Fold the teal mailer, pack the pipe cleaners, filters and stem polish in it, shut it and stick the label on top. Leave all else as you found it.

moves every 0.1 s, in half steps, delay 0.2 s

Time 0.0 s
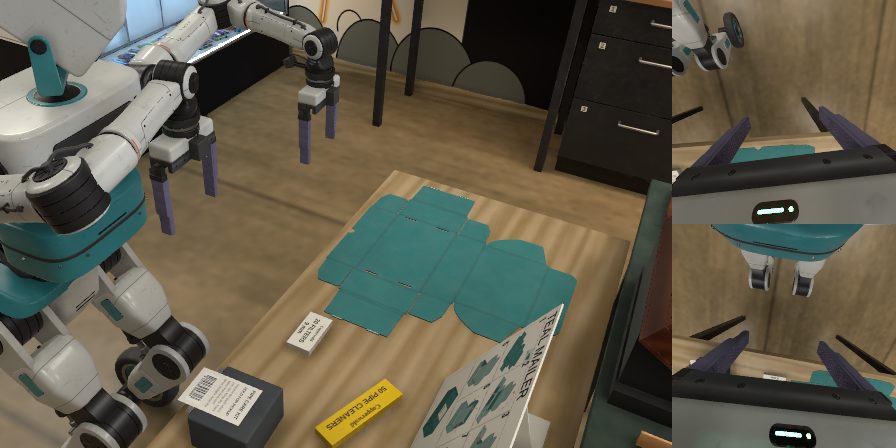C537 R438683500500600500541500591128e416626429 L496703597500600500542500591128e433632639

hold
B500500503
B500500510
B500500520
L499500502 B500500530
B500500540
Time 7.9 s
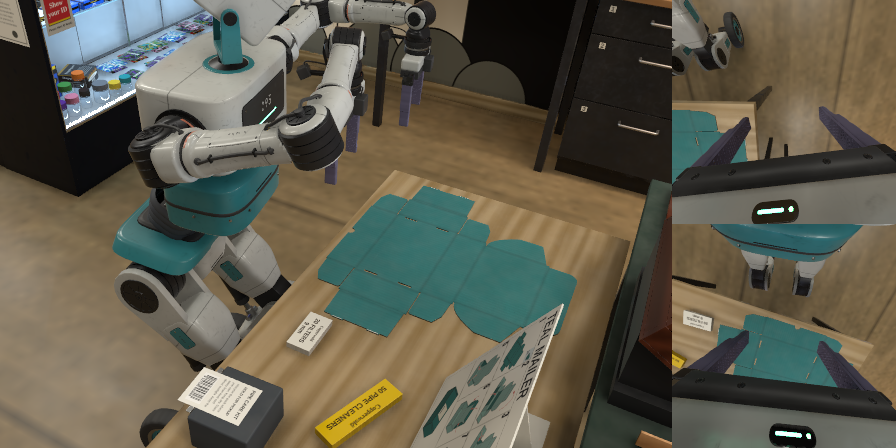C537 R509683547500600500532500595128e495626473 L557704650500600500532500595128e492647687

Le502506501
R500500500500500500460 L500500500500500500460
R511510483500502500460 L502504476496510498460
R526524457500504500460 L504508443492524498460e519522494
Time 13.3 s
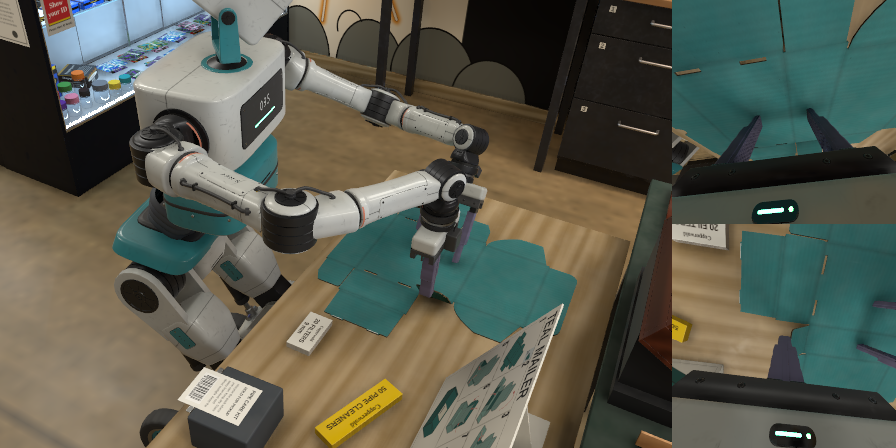C537 R554721492501600502547498588000e489651453 L564733535476586455588500453084e535687623

R530514550515500494500
R527526547515500494500
R523536537513500493500
R519542528513500493500
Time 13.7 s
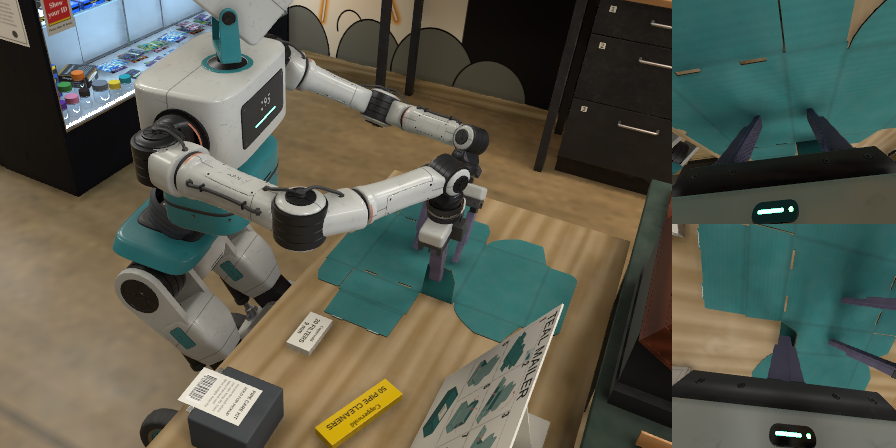C537 R560723504506599512546487588000e492654457 L564733535476586455588500453084e535687623

R513540518510500494500
R509536509509500496500
R506526506
R504516502
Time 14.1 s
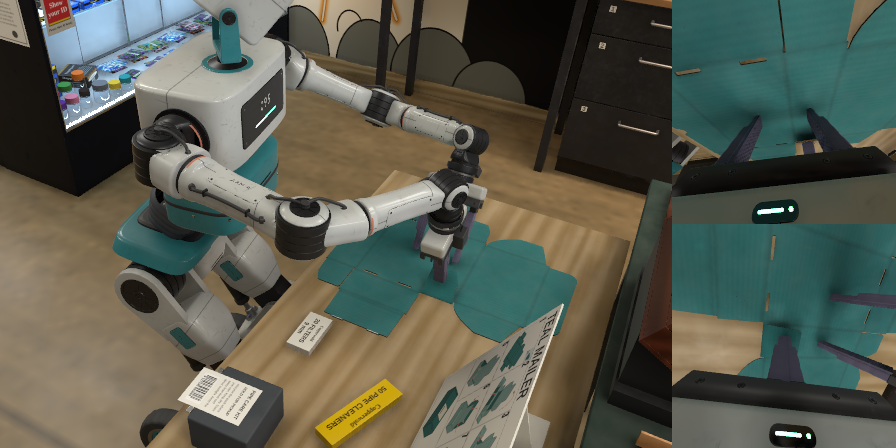C537 R564730511511597521545477586000e493660458 L564733535476586455588500453084e535687623

hold
R502506501
R497488496496500503500
R487464491493506505500
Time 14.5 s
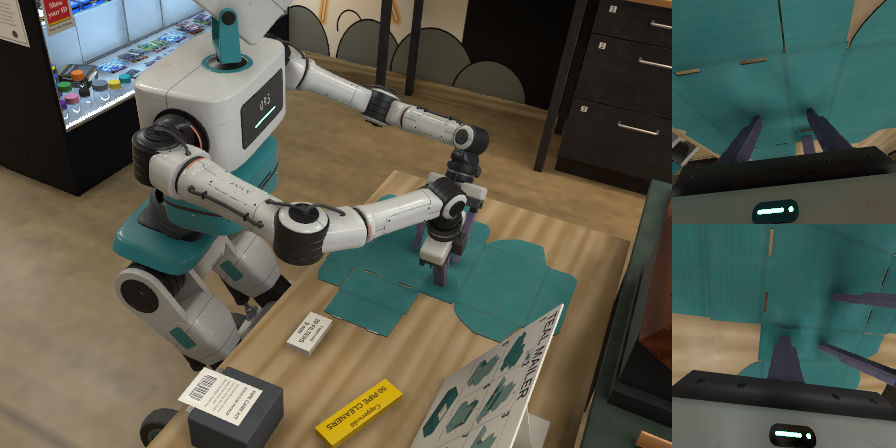C537 R564733512512597523545474586000e492662458 L564733535476586455588500453084e535687623

R453444481493532508500
R421442478494560511500
R402462501496572512500
R393486533498574512500
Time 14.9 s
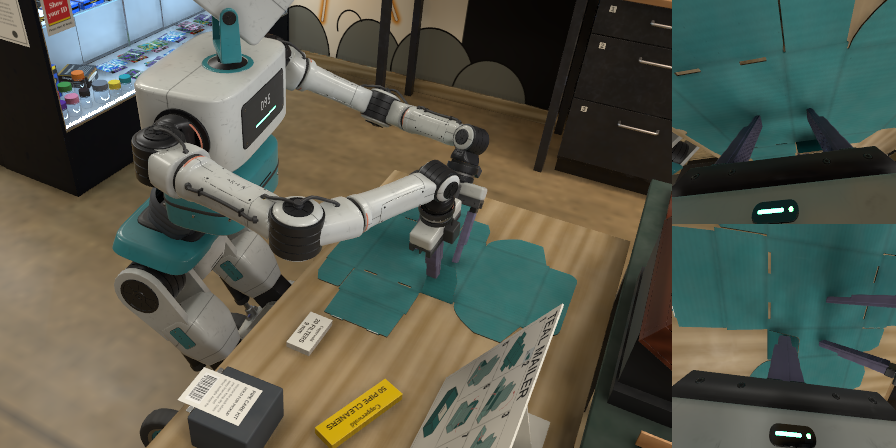C537 R557724509511598517560480578000e491657455 L564733535476586455588500453084e535687623

R393502551498572512500
R395508559498570512500e509486512
R399510568500570513500e521488525
R408514578500570513500
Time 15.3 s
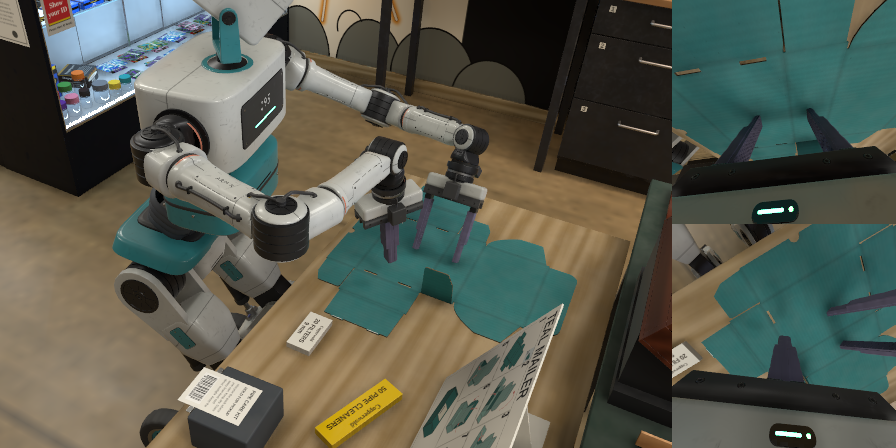C537 R534720517511599508593487535000e485652448 L564733535476586455588500453084e535687623

R425520592498570512500
R445526602498568512500
R462528604499566511500
R470528593500558509500
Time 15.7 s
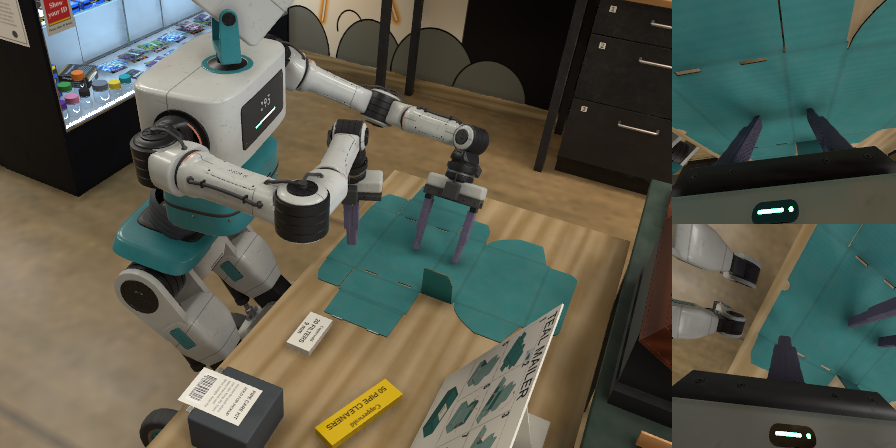C537 R515724535506600502598495484000e493650458 L564733535476586455588500453084e535687623

R481532565499540506500
R492536536501520503500
R500528513502508501500
R501516503
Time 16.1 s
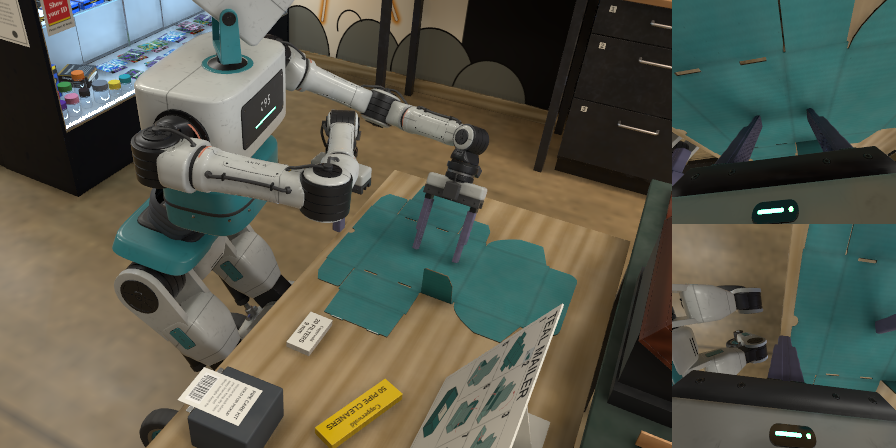C537 R509729552501600499587499451000e502655478 L564733535476586455588500453084e535687623

R503508499
R503504499
hold
hold
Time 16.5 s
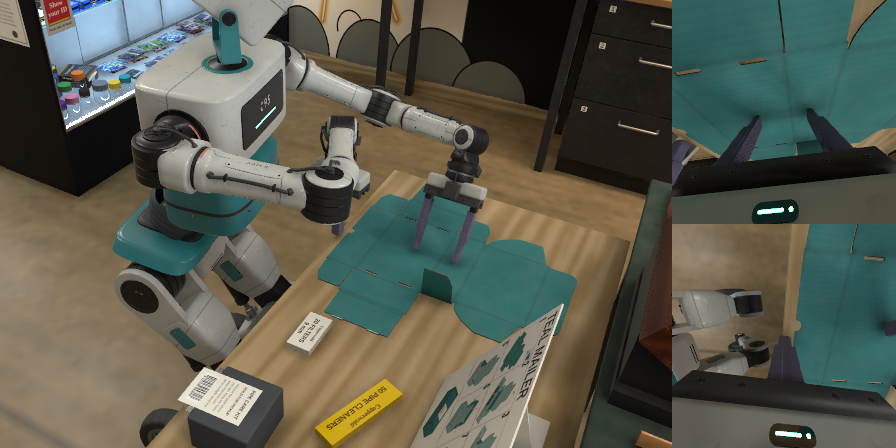C537 R509733554500600500585500447000e502657479 L564733535476586455588500453084e535687623

R501510498
R504516497
R509512496
R513506493
R515502492
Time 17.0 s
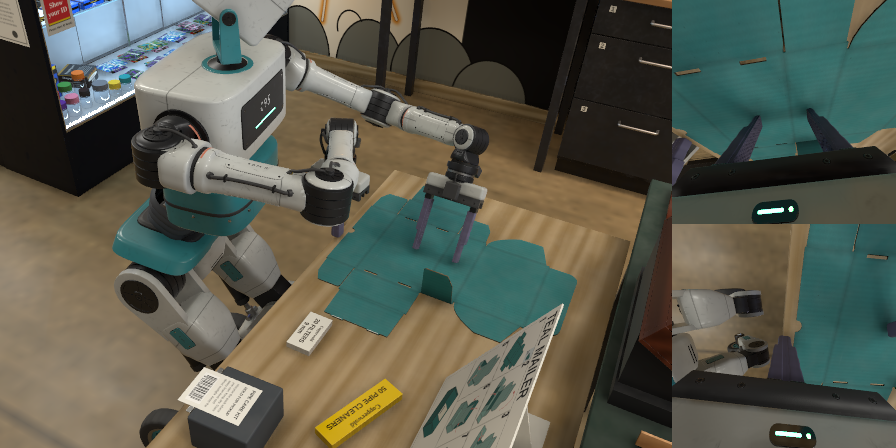C537 R509735553501600500585499448000e502658479 L564733535476586455588500453084e535687623

R514502491503500499500
R510502494513500493500
R510500494525500486500
R510500494532502483500
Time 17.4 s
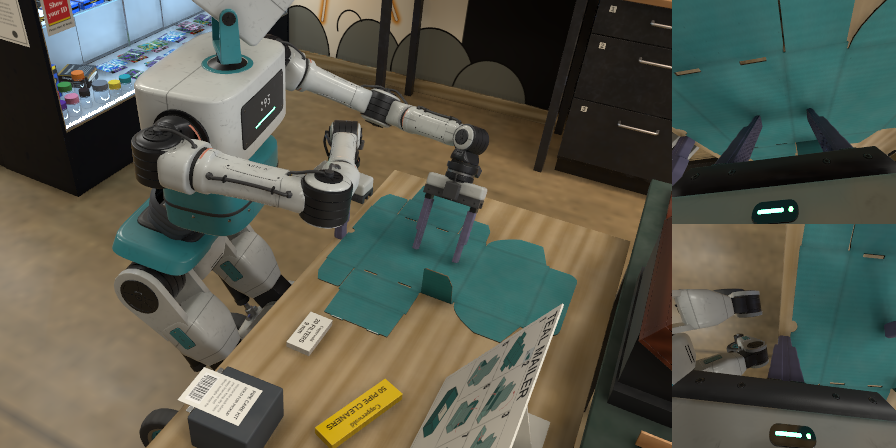C537 R511735553500600501585500448000e502658478 L564733535476586455588500453084e535687623

R510500494530500482500
R510500494515488485500
R510500494501478489500
R510492494497484494500
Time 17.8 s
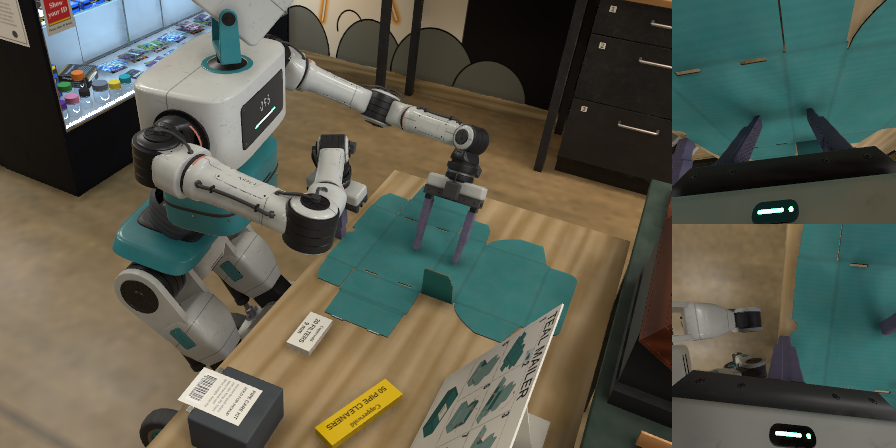C537 R511734552511597523586503449000e495662463 L564733535476586455588500453084e535687623

R513480493
R515470492
R515466492
R521462491500502500500
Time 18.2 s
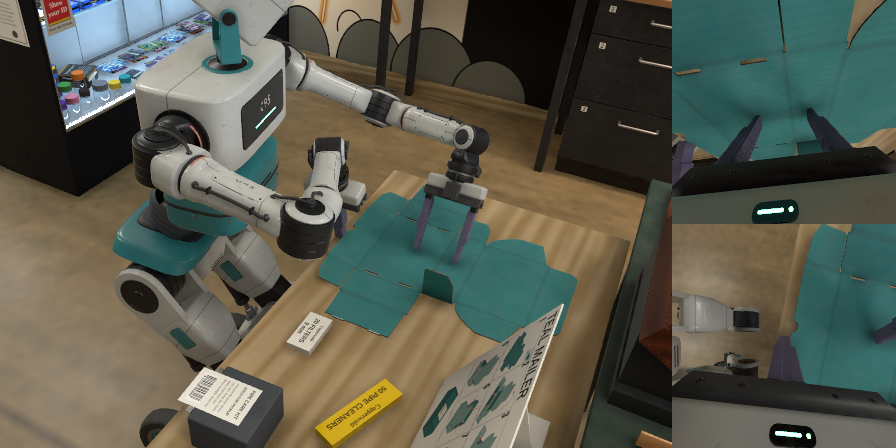C537 R511732552513596525591499458000e494661461 L565733535476586455588500453084e535687623

R527460487500504500500
R536460483500506500500
R543466480500508500500
R549482472
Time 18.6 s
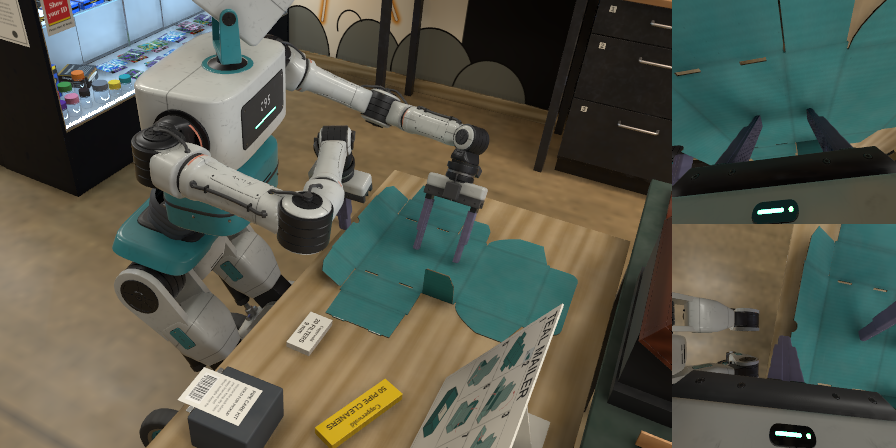C537 R514725550512596525590500457000e494657459 L565733535476586454589500454084e535687623

R552500462e488490480
R557512453e486496479
R554514454
R548516458
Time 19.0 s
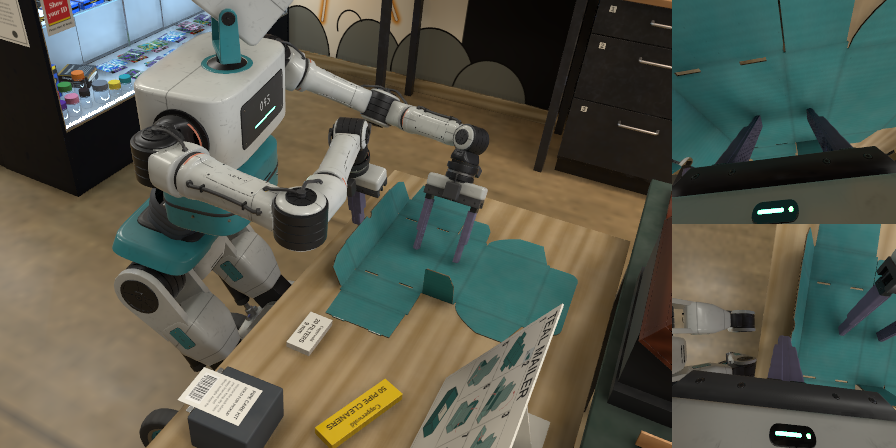C537 R522719546512596525589501454000e492653457 L565733535476586454589500454084e535687623

R546526457
R541536463
R534542471
R525546479
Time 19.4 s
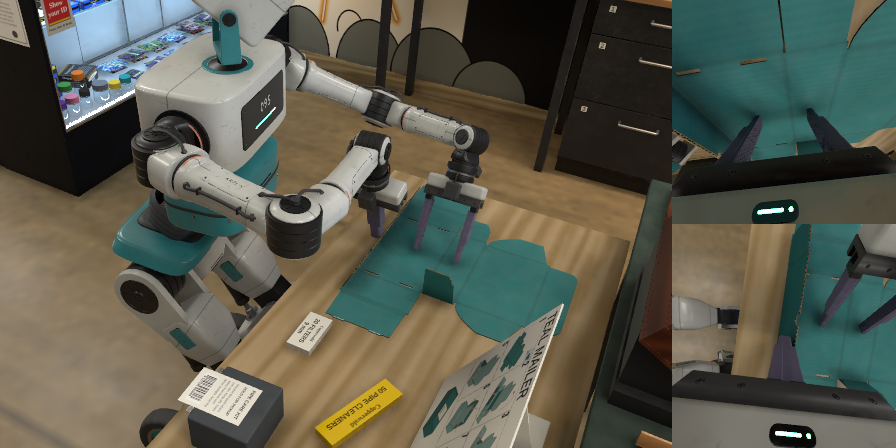C537 R532723538512596525589501454000e490655453 L565733535476586454589500454084e535687623

R522550480
R518552483
R516554484
R516554484
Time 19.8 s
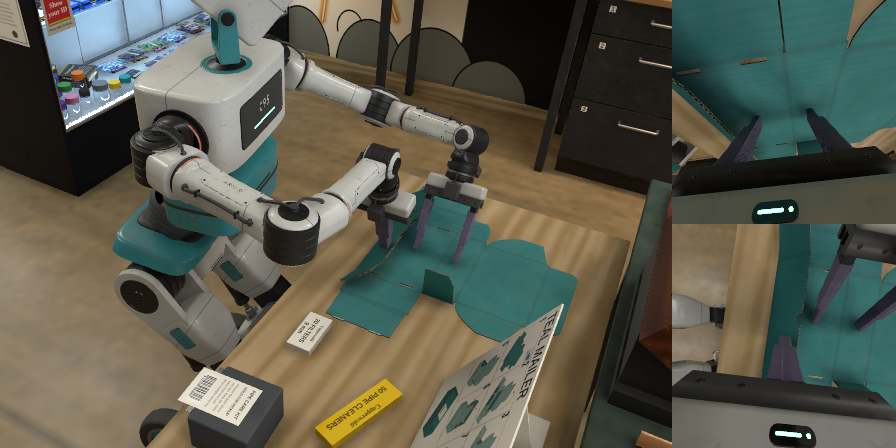C537 R536727535512596526589501455000e489658453 L565733535477586455589499453084e535687623

R513554484
hold
hold
hold
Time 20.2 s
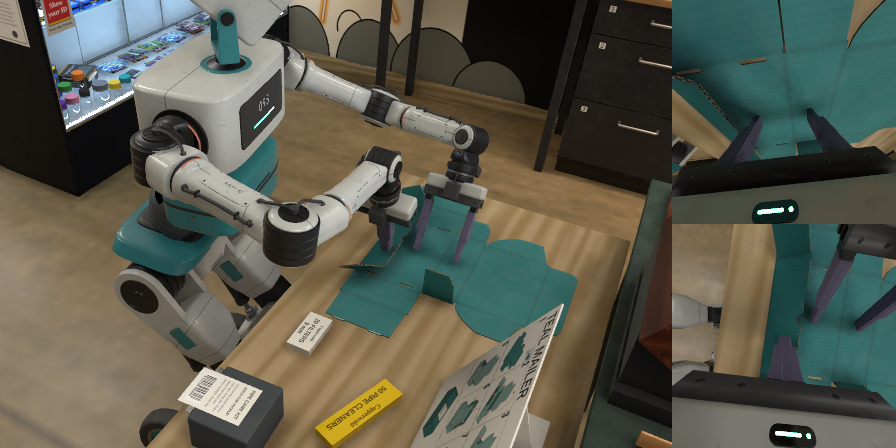C537 R536728535513596526589501455000e489659453 L565733535477586455588499453083e535687623

hold
hold
R507534488497502501500
hold
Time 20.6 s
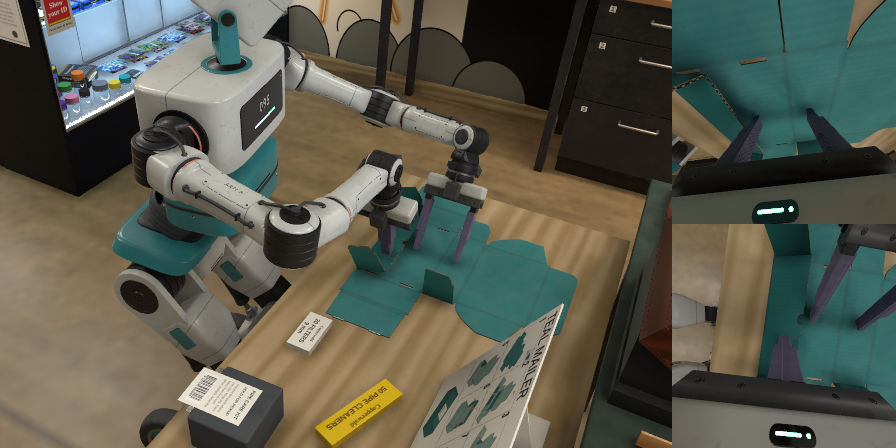C537 R537730534513596526589500454000e489660453 L565733535476586455588500453083e535687623

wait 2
R506530489
R498508492
R488480493
R466462495
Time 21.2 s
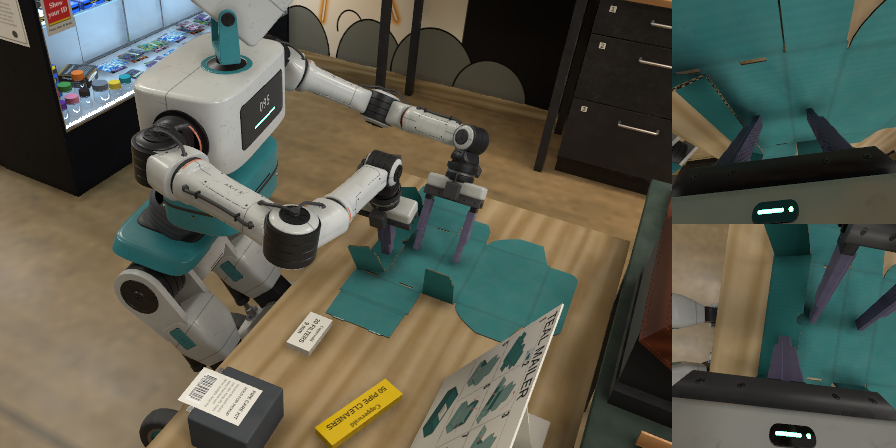C537 R537730534513596526589500454000e489660453 L565733535476586455588500453083e535687623

R448458499
R433472502
R425490500
R421512494499504502500
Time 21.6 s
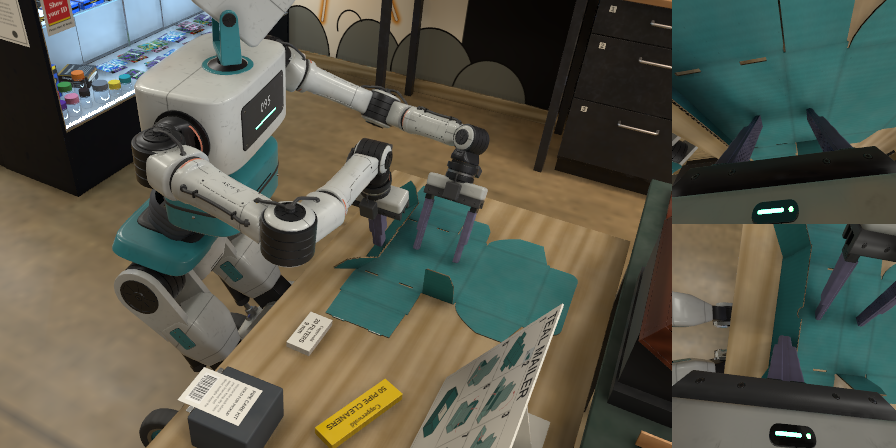C537 R530723534513596525588500453000e487656450 L565733535476586455588500453083e535687623

R425534487496508503500
R441546484498502504500e479514480
R459546483498494504500
R479528489499492502500
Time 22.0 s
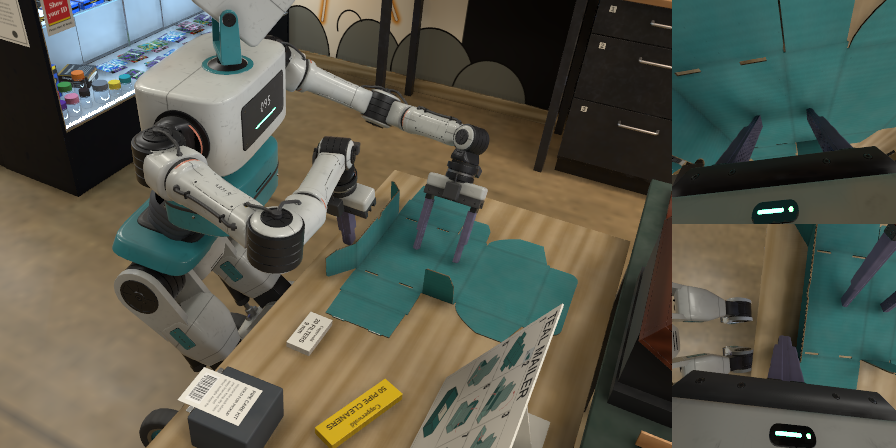C537 R515723533514596523587499451000e483656445 L565733535476586455588500453083e535687623

R493512496
hold
hold
R498502470500500500540
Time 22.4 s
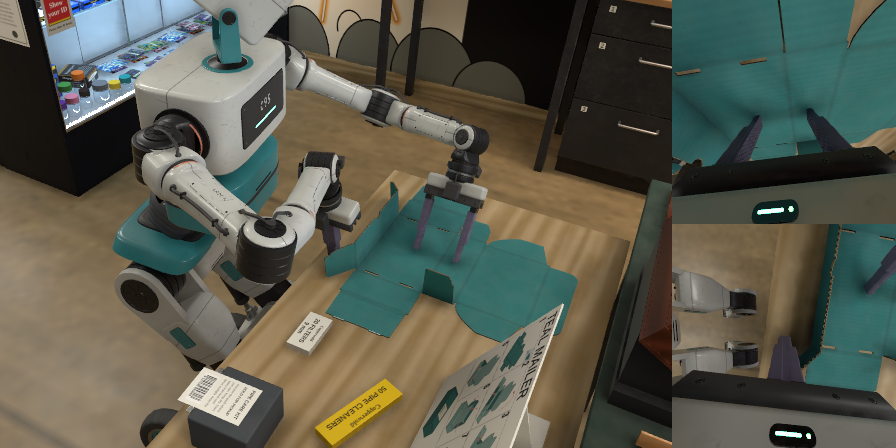C537 R507730530513597523589499454000e480658443 L565733535476586454588500453083e535687623

R494500440500500500540
R494500435502500501540
R503502445501500503540
R512504461499500502540
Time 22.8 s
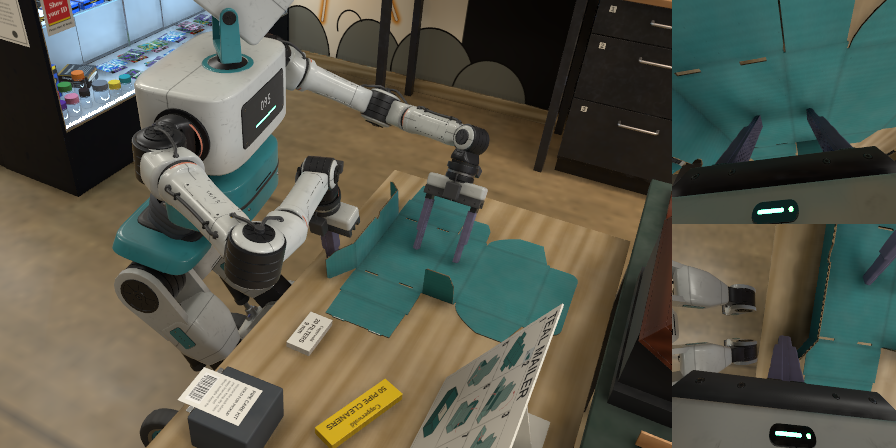C537 R506730524513597523589499454000e474658438 L565733535476586454588500453083e535687623

R523502478499500502536
R539502491
R552502501
R558502515
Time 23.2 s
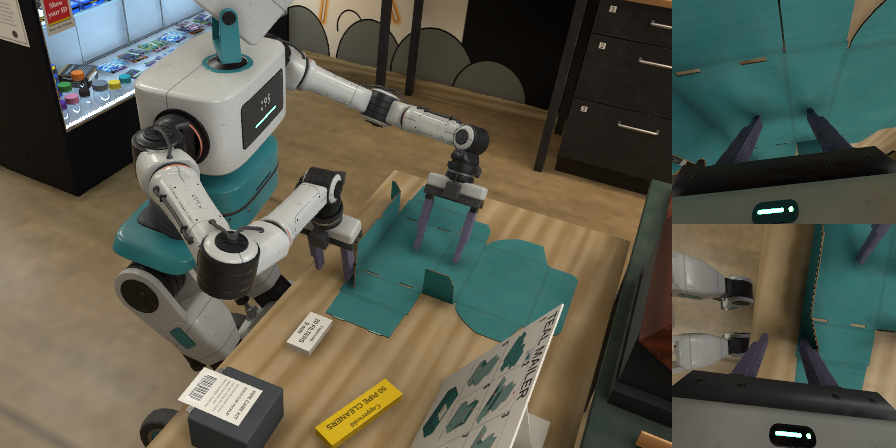C537 R508730515512597523589500454066e467658433 L565733535476586454588500453083e535687623

R556502530e549498536
R545502543e550496538
R532502547499500497500
R515502547
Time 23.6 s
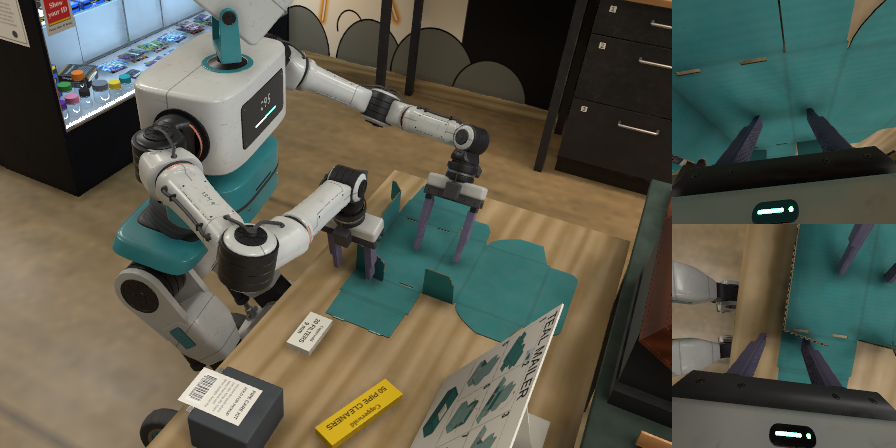C537 R519730519511597523589501454066e475658438 L565733535476586455588500453083e535687623

R506500544
R507502538502504501500
R514502528502508501460
R512502516500506500460
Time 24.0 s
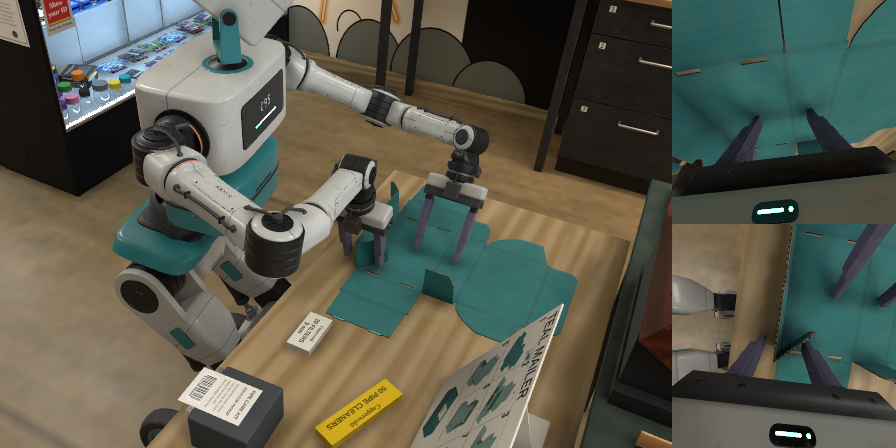C537 R523730529512597522589500454066e483658446 L565733535476586455588500453083e535687623

R504502505501502498460
hold
R500502500500500500460
R500502500499500502460
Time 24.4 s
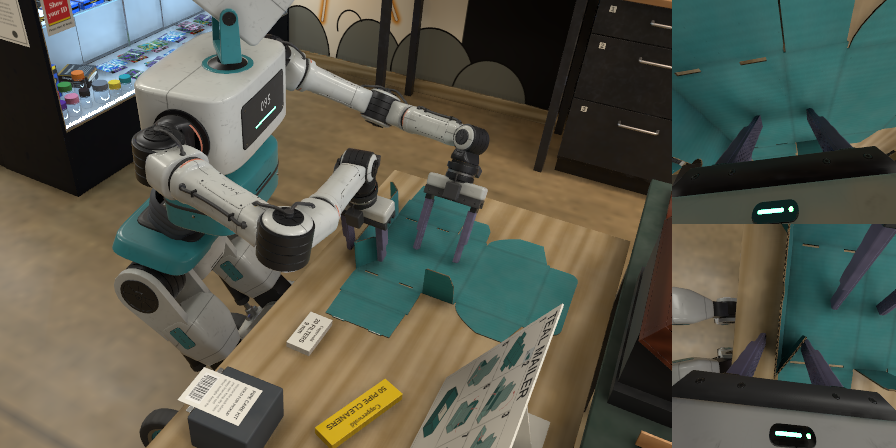C537 R525730533513597522587499450062e486658449 L565733535476586454588500453083e535687623

hold
hold
hold
hold
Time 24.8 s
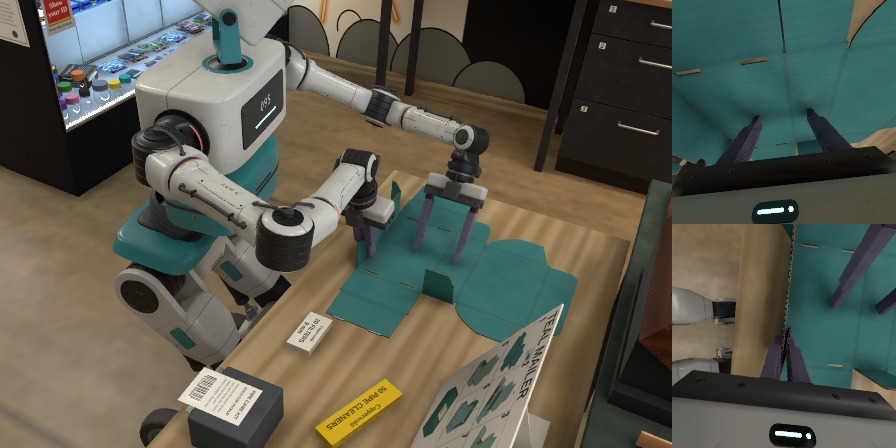C537 R525730533513597522587499450009e486658449 L565733535476586454588500453083e535687623

R500502500502500501535
hold
hold
hold
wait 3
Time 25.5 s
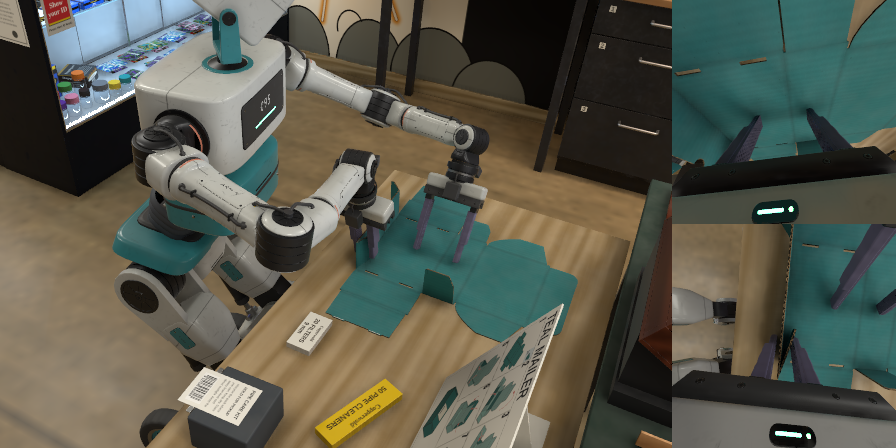C537 R525730533513597522587499450037e486658449 L565733535476586454588500453083e535687623

hold
R507502504
R523502528
R538496552 L498526504
